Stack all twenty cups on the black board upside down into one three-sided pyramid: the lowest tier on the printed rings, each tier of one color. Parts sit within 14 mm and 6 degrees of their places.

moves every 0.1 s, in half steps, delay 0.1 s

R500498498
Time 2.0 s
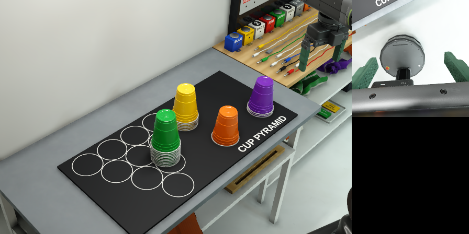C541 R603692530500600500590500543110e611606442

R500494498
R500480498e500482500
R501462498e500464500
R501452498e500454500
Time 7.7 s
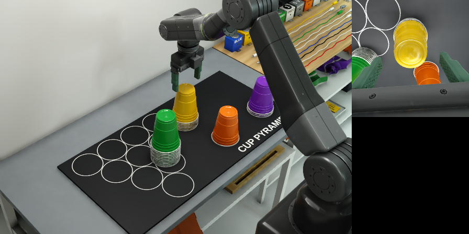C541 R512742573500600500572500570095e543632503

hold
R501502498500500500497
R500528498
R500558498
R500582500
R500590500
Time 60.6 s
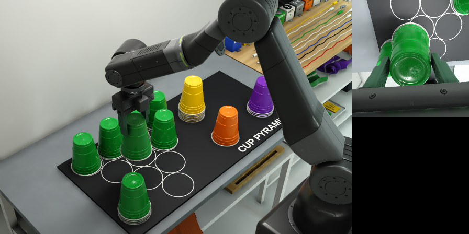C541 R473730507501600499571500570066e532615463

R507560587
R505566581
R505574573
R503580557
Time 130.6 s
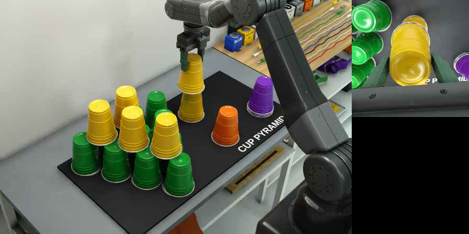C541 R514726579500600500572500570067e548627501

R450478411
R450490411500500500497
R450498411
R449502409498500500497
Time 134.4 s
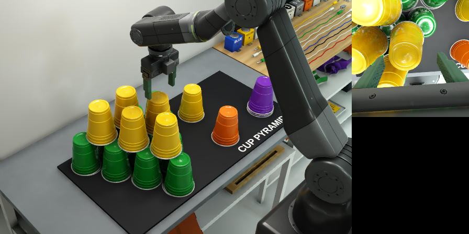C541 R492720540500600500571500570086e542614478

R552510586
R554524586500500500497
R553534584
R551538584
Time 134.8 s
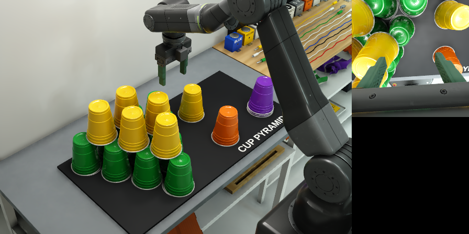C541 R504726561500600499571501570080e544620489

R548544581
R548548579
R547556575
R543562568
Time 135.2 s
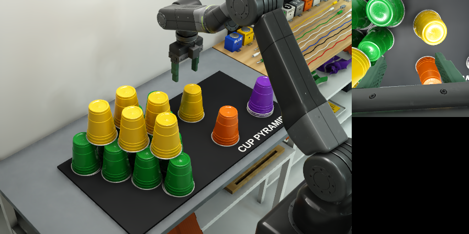C541 R514737578500600499571501570080e545630503

R533564552
R523562536
R513550520
R506536507
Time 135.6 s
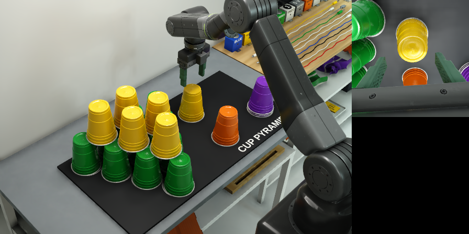C541 R518749585500600499571501570080e545640512

R502516501
hold
hold
hold
hold
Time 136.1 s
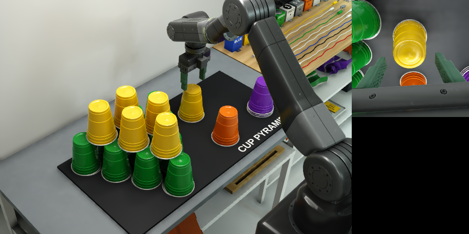C541 R518751585500600500571500570080e545642512

hold
R499498496
hold
R499498496
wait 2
R500530498500500500497
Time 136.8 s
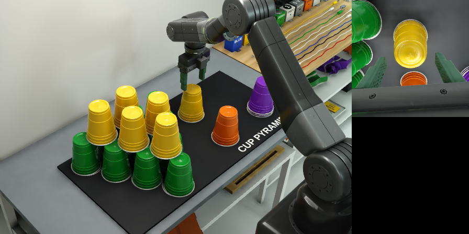C541 R518751585500600500571500570080e545641512

R500558498
R500564498
R500546498502500500497
R501526498
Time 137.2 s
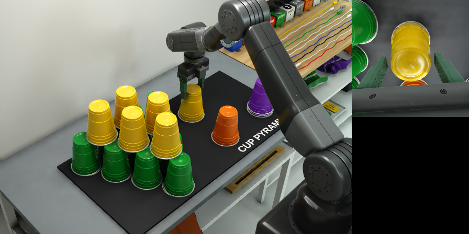C541 R518763585500600500571500570074e543648515

hold
hold
R500496498500500500497
hold
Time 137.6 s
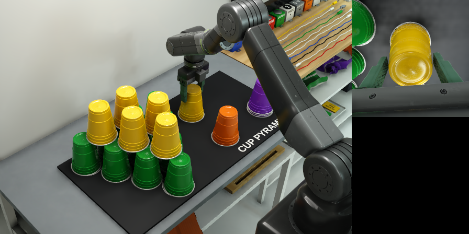C541 R518764585501600500571500570071e542649516

R500498498500500500497
hold
R501494498500500502497
R500478498500500502497
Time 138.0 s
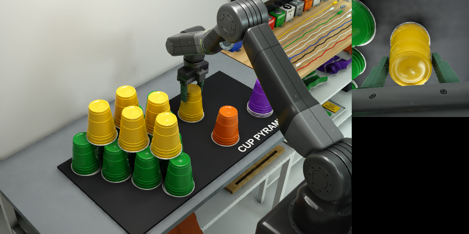C541 R518764585500600500571500570069e543648516

R500458498500500500497
R497434497500500500497
R494416493500500500497
R487402489500500500497
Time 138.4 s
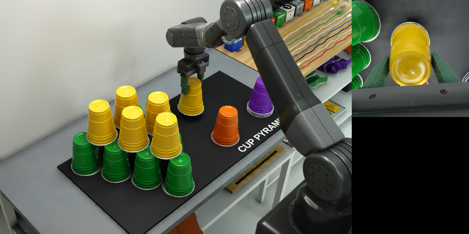C541 R517751585500600500571500570067e545641512

R479400482500500500497
R464408472500500500497
R450418463
R435438452500500500497
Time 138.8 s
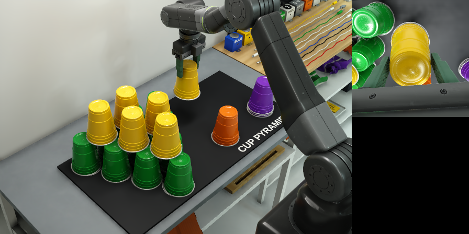C541 R510731579500600500572500570067e544632504

R425458444
R418480440
R416492440500500500497
R422506443
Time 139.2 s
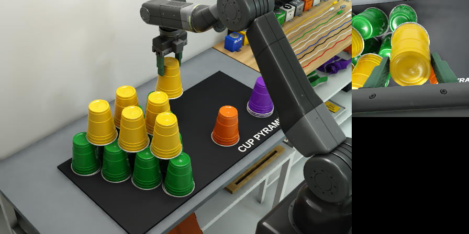C541 R493726567500600500572500570066e537629495

R434514448
R457520465
R479522482
R495514495
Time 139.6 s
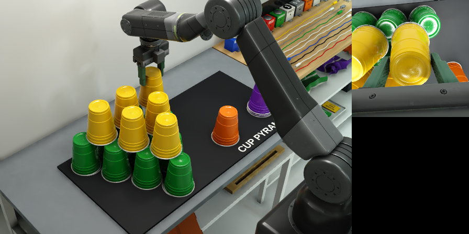C541 R482730560500600500572500570066e532631492

hold
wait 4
R502500500
hold
R502498500
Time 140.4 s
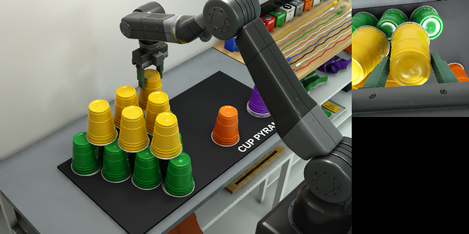C541 R482731560500600500572500570066e532632492

hold
hold
R501510498
R501520498
R502518500
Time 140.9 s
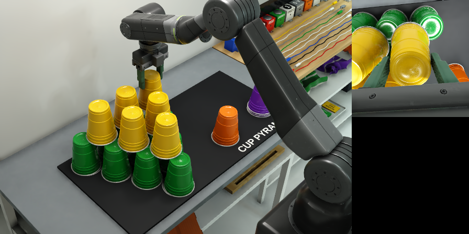C541 R482733560500600500572500570066e531633493

R502508500500500500520
hold
hold
hold
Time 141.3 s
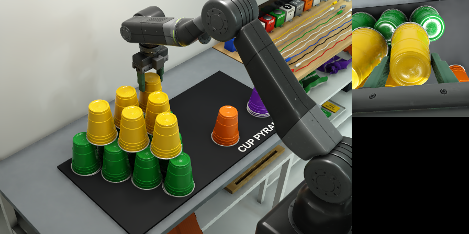C541 R482734560500600500572500570074e531633493

hold
hold
R501496498
R501476498
R504454499
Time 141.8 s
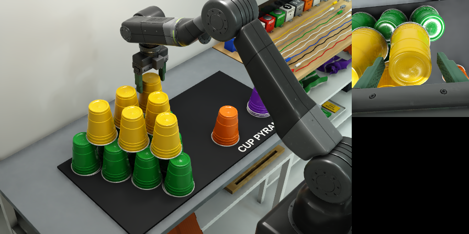C541 R482734560500600500572500570086e531632492

R513432503
R529426509500500500497
R560448518
R589478528
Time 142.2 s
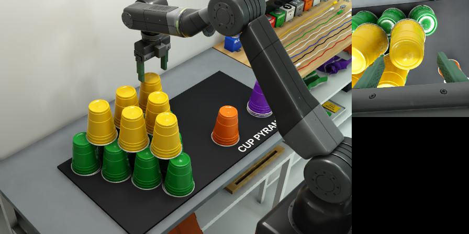C541 R486720561500600500571500570086e537626491

R603504533
R605518532500500500497
R602528531500500500497
R602532531500500498497
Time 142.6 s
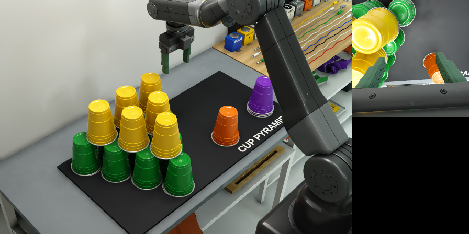C541 R508722568500600500571501570080e548622495

R600532531
R600532531
R600532531
R602532531
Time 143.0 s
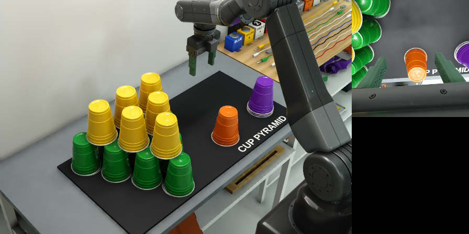C541 R529729576500600499571500570079e556623502

R600532529
R600532529
R600532529
R600532531
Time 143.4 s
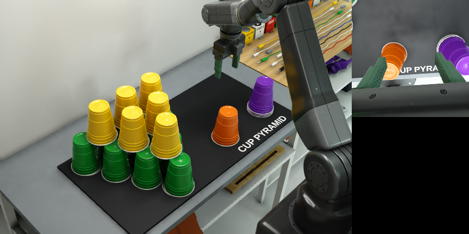C541 R554737584500600499571500570079e565626509

R598532532
R596530530
R589528526
R575522521
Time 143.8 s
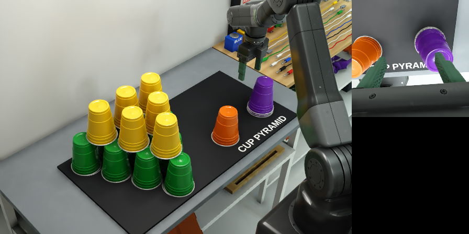C541 R574744591500600499571501570079e575631516

R555516516
R537510510
R519504504
hold
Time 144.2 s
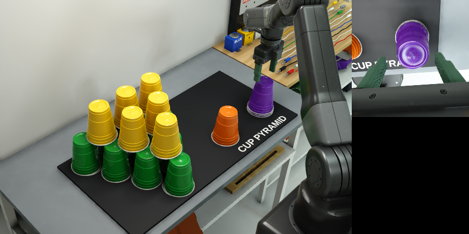C541 R583747594500600499571500570079e579633520

R500498498
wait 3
R499498496
R499498494
hold
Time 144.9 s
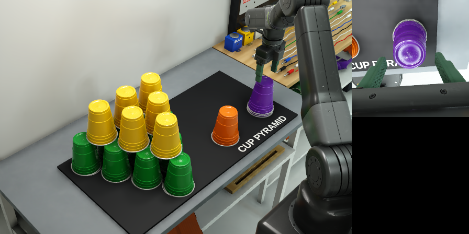C541 R583748594500600499571500570079e579633519

hold
R500498498
hold
R500514498500500500497
R500542498
R498560499
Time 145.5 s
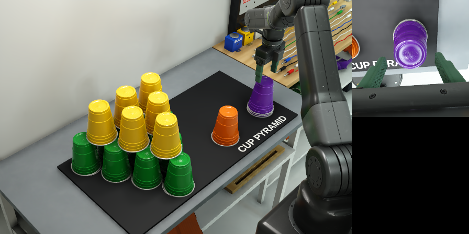C541 R583750594501600499571500570079e579636521

R497556497
R499536496502500501497
R501514496
hold
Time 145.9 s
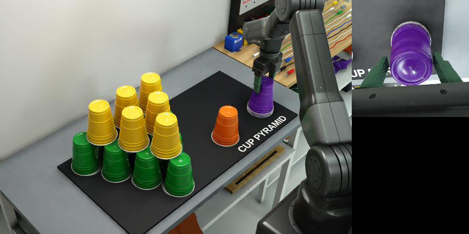C541 R583760594500600500571500570073e578640524

hold
R500498498500500500497
hold
R500498498500500500497
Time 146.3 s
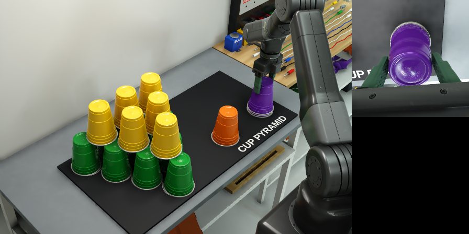C541 R583760594500600500571500570070e578640524

hold
R500486498500500500497
R500468498
R500442498502500500497
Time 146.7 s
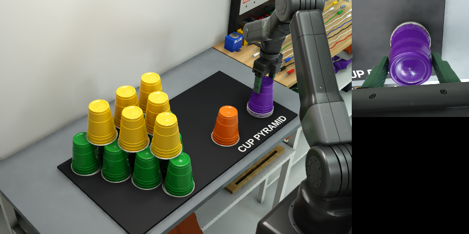C541 R583759594500600499571500570069e578638523

R501420498500500500497
R501404496500500500497
R500396498500500500497
R490394492500500500497
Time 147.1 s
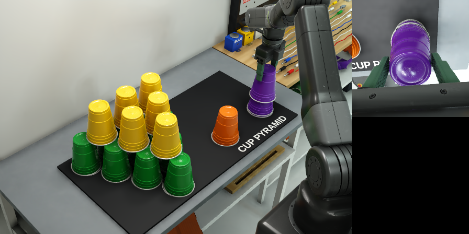C541 R583741594500600500571500570068e580629516

R473400484500500500497
R450414471500500500497
R431432461500500500497
R416448452
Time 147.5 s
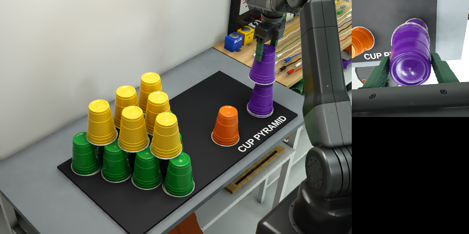C541 R575721590500600500571500570067e576619506

R412458449500500500497
R409466448
R407470448498500500497
R407472448
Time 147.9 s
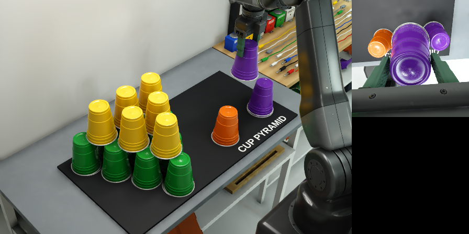C541 R554712578500600500572500570066e569613496

R407474448
R407474448500500500497
R407474448
R407474448
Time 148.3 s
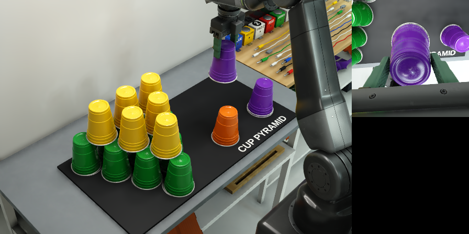C541 R536708568501600500572500570066e562610488

R407472448
R407474448
R407474448
R407474448
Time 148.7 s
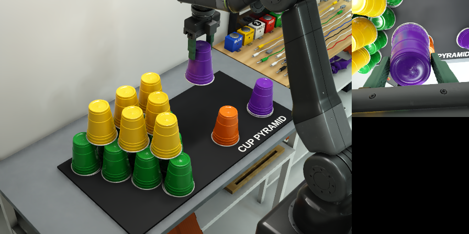C541 R516702558501600500572500570066e555609481

R407474448
R409474448
R409474448
R408476450
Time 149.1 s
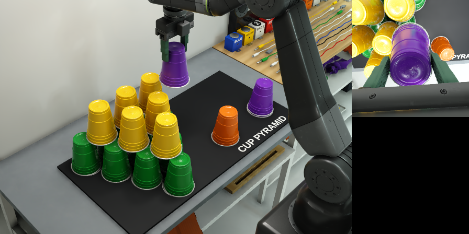C541 R496697547501600500572500570066e548610476

R407480448
R407484448
R407490448
R412502451
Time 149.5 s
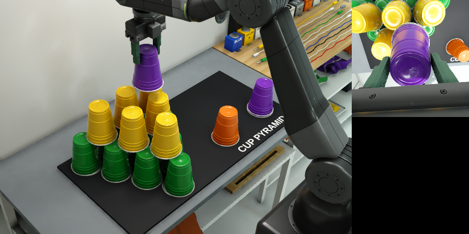C541 R475693536501600500572500570066e538614472

R419520456
R441532467
R469536481
R490528492
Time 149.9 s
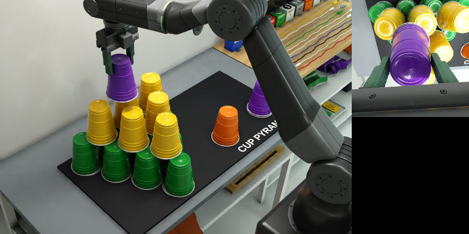C541 R460698527501600500572500570066e530620470

hold
hold
hold
hold
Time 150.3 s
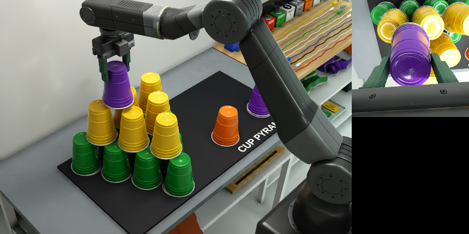C541 R459701527500600500572500570066e529620470

hold
R504498501
R507500502
hold
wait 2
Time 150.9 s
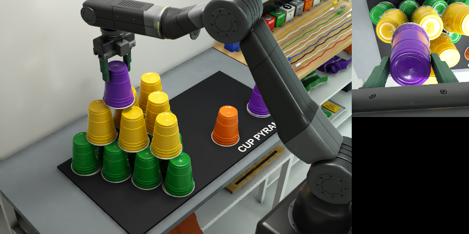C541 R459701527500600500572500570066e529620470

R502508500
R502518500
R502518500
R502508500500500500520
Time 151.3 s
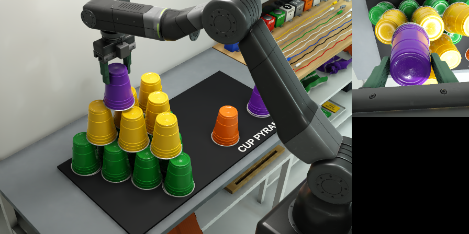C541 R459704527500600500572500570066e529621471

hold
hold
R504498499
hold
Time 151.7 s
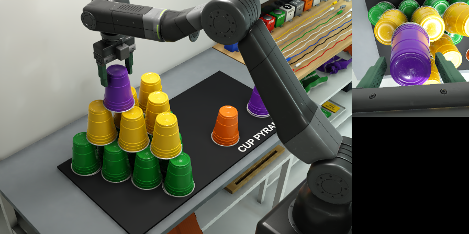C541 R459704527501600500572500570086e529621471

hold
R502496500
R502476500
R504454499
R515430504
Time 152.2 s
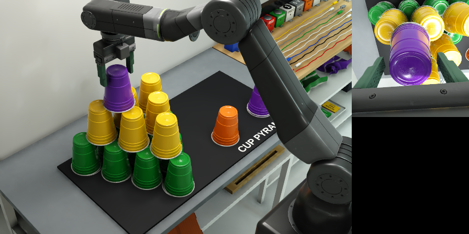C541 R459701527501600500572500570086e530620470

R530420513500500500497
R554438528
R577470539
R589506544
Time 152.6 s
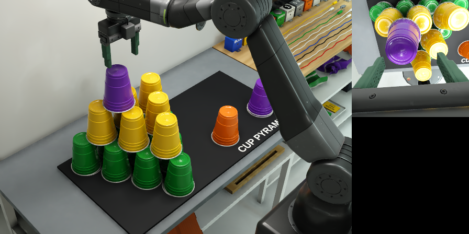C541 R467688532500600500572500570086e537615471

R589530546500500500496
R589544544
R589546544
R586546543
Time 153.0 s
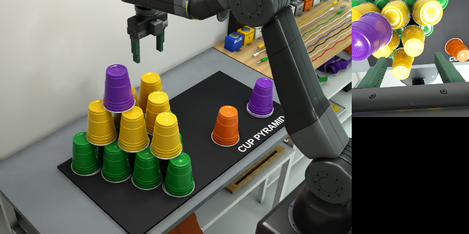C541 R486695542500600499571500570079e546611475

R587546545
R587546545
R586546543
R586546543
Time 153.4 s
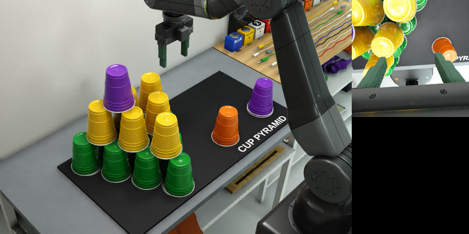C541 R505705552500600499571500570079e552611481

R586546543
R586546543
R586546543
R586546543
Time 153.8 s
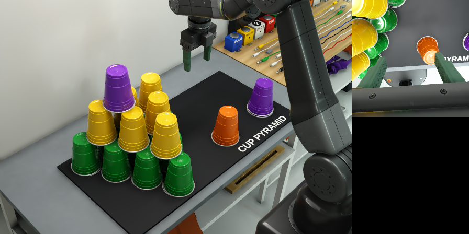C541 R523715561500600499571500570079e557613488

R587546545
R586548543
R585546543
R585546543
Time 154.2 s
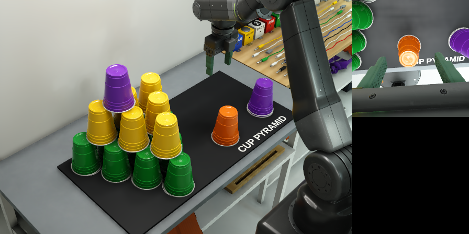C541 R542726571500600499571501570079e563617498

R586546543
R586546543
R585546543
R585546543
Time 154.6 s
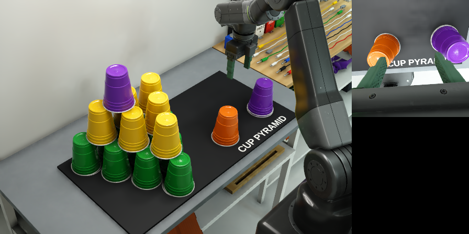C541 R560736581500600499571501570079e570624509

R584544541
R575540538
R565534530
R548524521
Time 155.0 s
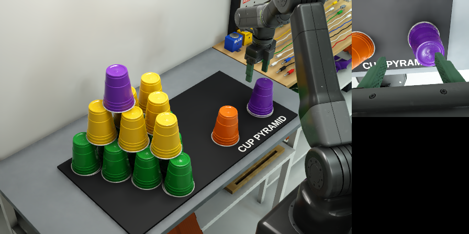C541 R579747591500600499571501570079e577632518

R532516515
R516508506
hold
hold
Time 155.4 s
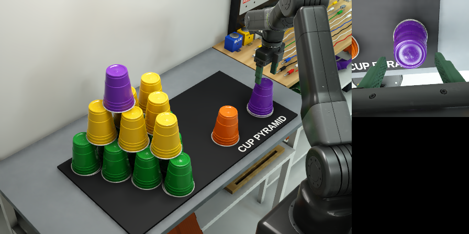C541 R583749594500600499571500570079e579634520

hold
hold
hold
R497498495
hold
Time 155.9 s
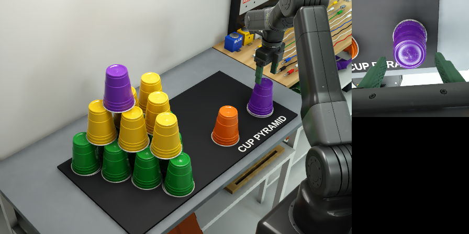C541 R583749594500600499572500570079e579634520

R497496497
hold
hold
R501530498500500500497
